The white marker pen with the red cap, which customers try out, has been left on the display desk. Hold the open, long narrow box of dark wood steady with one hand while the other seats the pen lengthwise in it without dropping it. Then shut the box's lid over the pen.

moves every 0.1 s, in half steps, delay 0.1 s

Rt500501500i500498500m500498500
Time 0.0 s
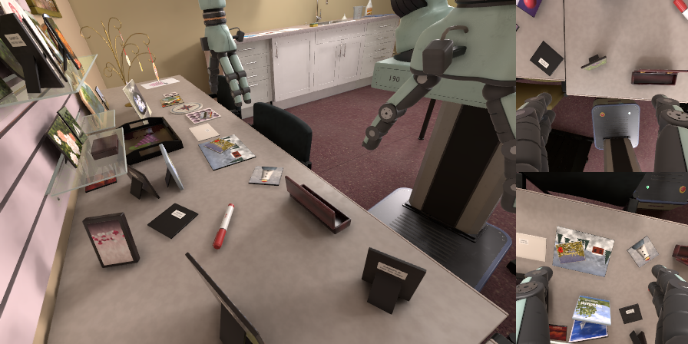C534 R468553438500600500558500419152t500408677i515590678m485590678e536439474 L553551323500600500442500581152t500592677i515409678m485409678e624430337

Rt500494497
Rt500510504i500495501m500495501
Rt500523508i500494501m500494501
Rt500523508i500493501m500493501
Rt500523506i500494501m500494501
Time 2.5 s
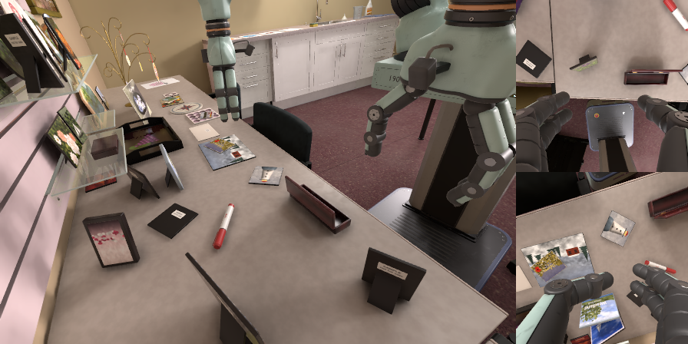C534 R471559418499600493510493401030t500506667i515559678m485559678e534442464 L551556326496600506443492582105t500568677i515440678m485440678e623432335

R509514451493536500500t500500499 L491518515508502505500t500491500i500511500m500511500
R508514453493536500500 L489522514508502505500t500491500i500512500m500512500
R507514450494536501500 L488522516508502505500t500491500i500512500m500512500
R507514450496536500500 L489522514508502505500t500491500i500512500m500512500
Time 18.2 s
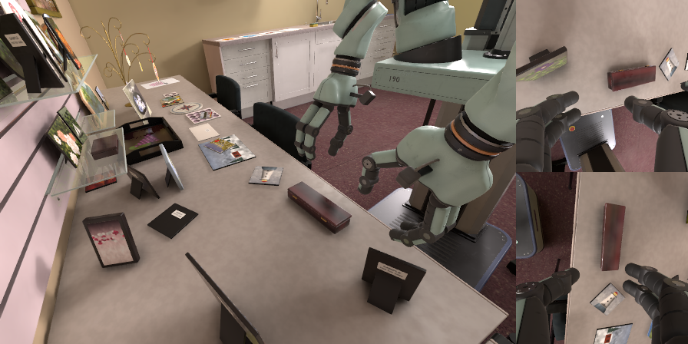C534 R530579385474595483420469448071t500452677i515546678m485546678e574430413 L548582333479591536454458578071t500548677i515454678m485454678e625456309

hold
hold
hold
hold
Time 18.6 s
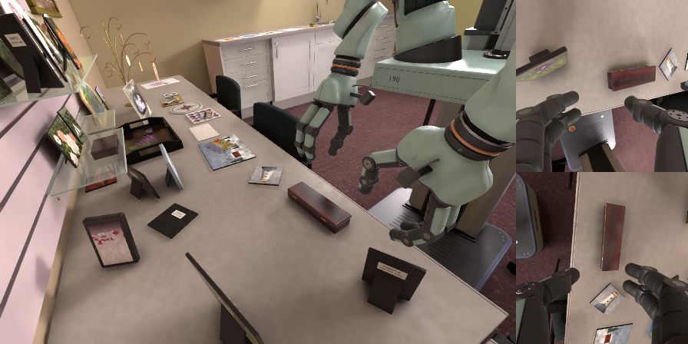C534 R530579384474595483420469448071t500452677i515546678m485546678e575430413 L548582333479591536454458578071t500548677i515454678m485454678e625456309

hold
hold
hold
hold
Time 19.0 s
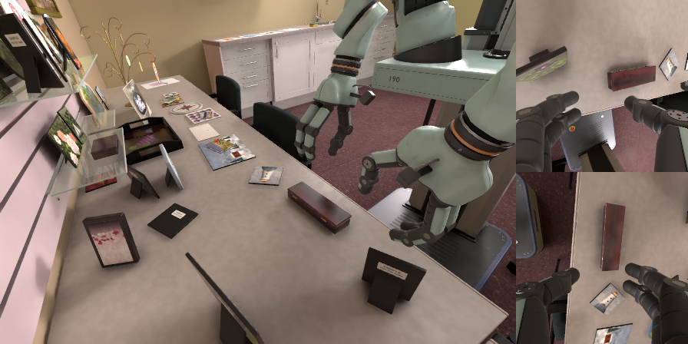C534 R530579384474595483420469448071t500452677i515546678m485546678e575430413 L548582333479591536454458578071t500548677i515454678m485454678e625456309

done
